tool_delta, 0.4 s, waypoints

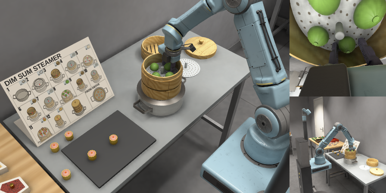R 121 905 1085, 0 100 1, -58 -1 82, 47. Base. Camera 1085, 0 70 71, 100 -1 0

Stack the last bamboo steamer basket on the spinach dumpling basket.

R500502444500500500500 B500500500
